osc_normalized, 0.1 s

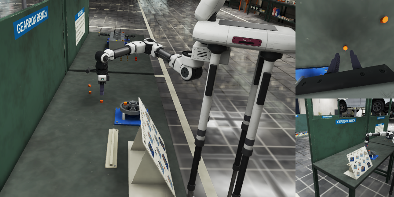R 755 128 73, 0 0 -100, 46 -89 0, 31. Base. Camera 76 1652 786, 22 -89 -41, -96 -27 7

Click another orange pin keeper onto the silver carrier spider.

[0.003, 0.001, -0.014, 0.000, 0.000, 0.000, 0.43, 0.000, 0.000, 0.000]
